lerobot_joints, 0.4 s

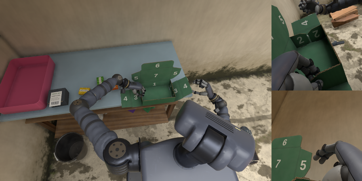R joints 4 25 9 79 142 -66 -84, 521 -261 110, 45 88 -18, 37 1 93, 62, tips 15 8 124, 24 85 126, 6 86 125, -10 41 66, -21 39 59. L joints 73 43 -94 81 133 -53 -60, 507 114 45, -25 -24 -94, -20 96 -19, 0, tips 16 -46 121, 21 -58 123, 3 -59 122, -10 -40 65, -20 -39 59. Torso joints 652. Base. Camera -15 152 972, 52 -1 -85, -5 -100 -2
{"right_j1.pos": 3.9, "right_j2.pos": 24.7, "right_j3.pos": 8.5, "right_j4.pos": 79.0, "right_j5.pos": 141.6, "right_j6.pos": -66.5, "right_j7.pos": -83.6, "right_grip.pos": 65, "right_thumb_x.pos": 15.5, "right_thumb_y.pos": 8.3, "right_thumb_z.pos": 124.0, "right_index_x.pos": 23.6, "right_index_y.pos": 84.9, "right_index_z.pos": 125.7, "right_middle_x.pos": 6.1, "right_middle_y.pos": 85.6, "right_middle_z.pos": 125.0, "right_ring_x.pos": -9.5, "right_ring_y.pos": 40.6, "right_ring_z.pos": 66.2, "right_little_x.pos": -20.9, "right_little_y.pos": 38.9, "right_little_z.pos": 59.2, "left_j1.pos": 73.1, "left_j2.pos": 43.3, "left_j3.pos": -94.1, "left_j4.pos": 81.1, "left_j5.pos": 133.1, "left_j6.pos": -53.2, "left_j7.pos": -59.8, "left_grip.pos": 0, "left_thumb_x.pos": 16.5, "left_thumb_y.pos": -46.3, "left_thumb_z.pos": 121.4, "left_index_x.pos": 21.5, "left_index_y.pos": -57.9, "left_index_z.pos": 123.1, "left_middle_x.pos": 3.4, "left_middle_y.pos": -59.4, "left_middle_z.pos": 121.6, "left_ring_x.pos": -9.7, "left_ring_y.pos": -39.7, "left_ring_z.pos": 65.4, "left_little_x.pos": -20.3, "left_little_y.pos": -39.1, "left_little_z.pos": 59.2, "t1.pos": 652.4, "forward.pos": 0.0, "left.pos": 0.0, "turn_left.pos": 0.0}

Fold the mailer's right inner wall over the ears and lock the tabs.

{"right_j1.pos": 4.1, "right_j2.pos": 22.6, "right_j3.pos": 7.7, "right_j4.pos": 79.4, "right_j5.pos": 141.0, "right_j6.pos": -65.3, "right_j7.pos": -83.7, "right_grip.pos": 64, "right_thumb_x.pos": 15.8, "right_thumb_y.pos": 8.8, "right_thumb_z.pos": 124.0, "right_index_x.pos": 23.7, "right_index_y.pos": 84.9, "right_index_z.pos": 125.7, "right_middle_x.pos": 6.0, "right_middle_y.pos": 86.1, "right_middle_z.pos": 124.9, "right_ring_x.pos": -9.5, "right_ring_y.pos": 40.6, "right_ring_z.pos": 66.2, "right_little_x.pos": -20.6, "right_little_y.pos": 38.9, "right_little_z.pos": 59.1, "left_j1.pos": 72.2, "left_j2.pos": 41.9, "left_j3.pos": -94.5, "left_j4.pos": 78.3, "left_j5.pos": 133.8, "left_j6.pos": -54.9, "left_j7.pos": -60.0, "left_grip.pos": 0, "left_thumb_x.pos": 19.8, "left_thumb_y.pos": -70.1, "left_thumb_z.pos": 108.6, "left_index_x.pos": 20.3, "left_index_y.pos": -43.4, "left_index_z.pos": 116.5, "left_middle_x.pos": 4.7, "left_middle_y.pos": -49.1, "left_middle_z.pos": 116.8, "left_ring_x.pos": -9.9, "left_ring_y.pos": -39.9, "left_ring_z.pos": 65.5, "left_little_x.pos": -20.8, "left_little_y.pos": -39.3, "left_little_z.pos": 60.0, "t1.pos": 651.7, "forward.pos": 0.0, "left.pos": 0.0, "turn_left.pos": 0.0}
